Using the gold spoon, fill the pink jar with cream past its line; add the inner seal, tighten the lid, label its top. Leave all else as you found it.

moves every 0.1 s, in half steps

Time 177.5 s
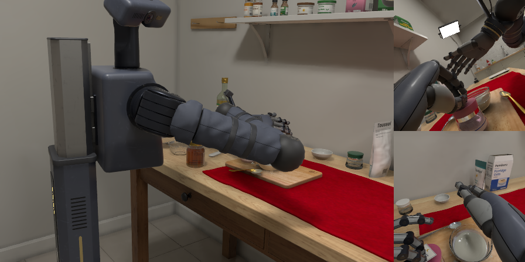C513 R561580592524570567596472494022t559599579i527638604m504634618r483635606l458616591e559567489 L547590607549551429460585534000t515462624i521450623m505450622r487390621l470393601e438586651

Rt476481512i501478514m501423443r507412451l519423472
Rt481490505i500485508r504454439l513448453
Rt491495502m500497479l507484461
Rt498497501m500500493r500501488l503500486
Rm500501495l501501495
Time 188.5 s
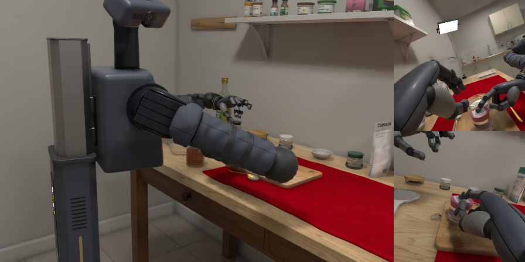C513 R539605598514574566580452536000t533578594i531614620m505541564r490538559l478537555e556576490 L537572626528559424449576541017t515471623i521439625m504440626r487390621l470393601e438569659

R500510500
Ri496493503
R502512501
Ri496493503
Ri496491504
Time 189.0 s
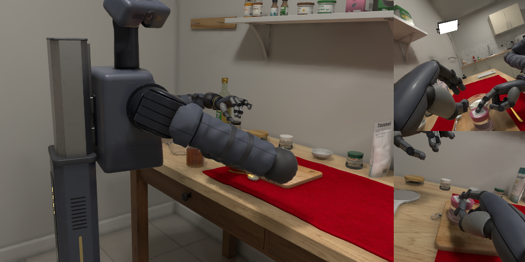C513 R539605598515573567579451536000t533578594i530615619m505541564r490538559l478537555e556576490 L537572626528559424449576541017t515471623i521439625m504440626r487390621l470393601e438569659

Ri496490504
Ri495489504
Ri495489504
Ri495488504
R501512498i495487504
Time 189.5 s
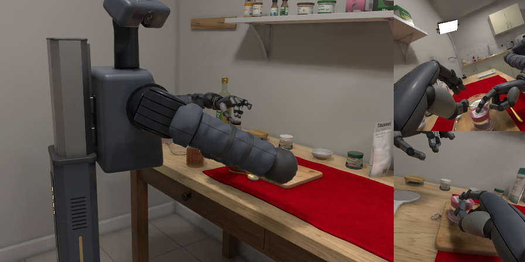C513 R539605599515573567579451536000t533578594i530614620m505541564r490538559l478537555e556576490 L537572626528559424449576541017t515471623i521439625m504440626r487390621l470393601e438569659

Ri495486504
Ri495486504
hold
hold
Ri495487505
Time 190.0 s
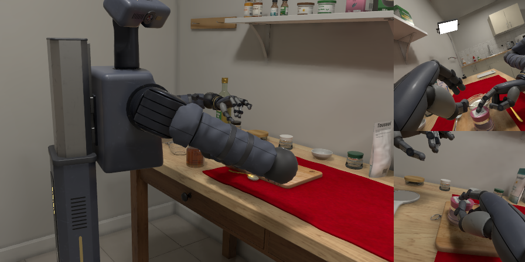C513 R539605598515573567579451536000t533578594i530612620m505541564r490538559l478537555e556576490 L537572626528559424449576541017t515471623i521439625m504440626r487390621l470393601e438569659

Ri495486505
R500514500
Ri494484505
Ri494484505
Ri494483505
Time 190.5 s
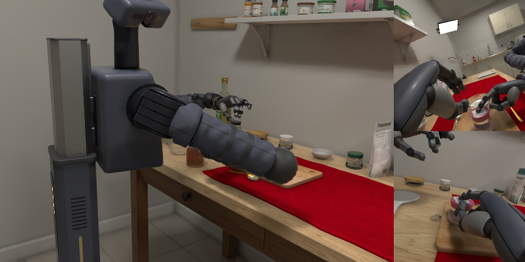C513 R539605598515573567579451536000t533578594i529612621m505541564r490538559l478537555e556576490 L537572626528559424449576541017t515471623i521439625m504440626r487390621l470393601e438569659

Lt500501501i502496500m501496500r500510502l501506503
R501506498i495483505 Lt500511501i503485500m502485500r501554489l505542506
R501492498 Lt500514501i503482500m502482500r502569456l508565484
R501480494492500503500i495483504 Lr502552447l507556457
R500468485487500499500e513468499 Ll503526454
